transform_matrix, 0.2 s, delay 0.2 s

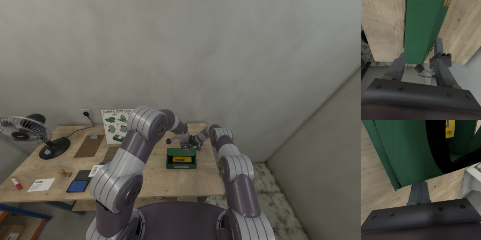R 573 -61 61, 3 53 -85, -3 85 53, 0. L 466 -40 230, 17 -21 -96, 98 4 17, 65. Base. Camera 26 0 881, 73 1 -69, 1 -100 0
right matrix: -0.999 -0.026 0.028 0.573 -0.008 0.848 0.530 -0.061 -0.038 0.530 -0.847 0.061; gripper: 0.000
left matrix: -0.004 0.985 0.174 0.466 0.977 0.041 -0.210 -0.040 -0.213 0.169 -0.962 0.230; gripper: 0.065
base: 0.000 0.000 0.000

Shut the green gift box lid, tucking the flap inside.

right matrix: -0.999 -0.026 0.028 0.574 -0.008 0.848 0.531 -0.061 -0.037 0.530 -0.847 0.060
left matrix: -0.016 0.983 0.180 0.465 0.977 0.053 -0.206 -0.040 -0.212 0.173 -0.962 0.183
